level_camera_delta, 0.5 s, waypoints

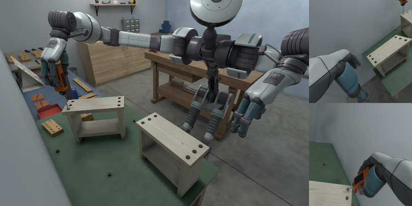R -404 280 633, -5 100 -3, -21 -4 -98, 36, tips 10 31 152, 31 84 154, 7 91 155. L 293 311 387, -1 100 1, 81 0 59, 100, tips 21 3 153, 30 -118 155, 6 -118 154. Base. Camera 646, 0 53 85, 100 0 0

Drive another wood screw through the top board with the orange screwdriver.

R497514499501501499485t512522496i500490498m499489498 L498501499500500500499t500500500i500500500m500500500 B500500500
